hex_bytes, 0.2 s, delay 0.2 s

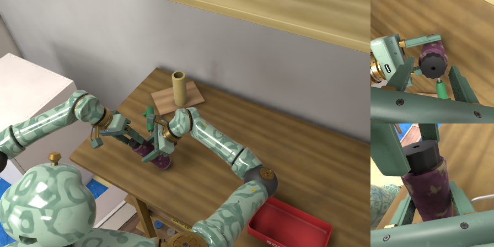R -188 901 646, -72 69 -6, -10 -1 100, 53. L -220 828 643, 52 85 4, -81 48 34, 60. Base. Camera 1778, -4 76 65, 100 6 0

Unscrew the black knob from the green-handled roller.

8008008008008008009C37FE7FD80280080080074D800800800
